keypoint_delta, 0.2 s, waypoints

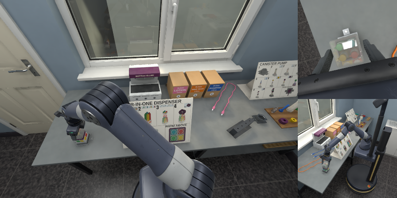R -420 664 325, -33 94 -2, -8 0 100, 74. Base. Head -6 49. Camera 773, 0 75 66, 100 0 0

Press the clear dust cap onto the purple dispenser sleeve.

R502475500500499496499499505 B500500500 E500500
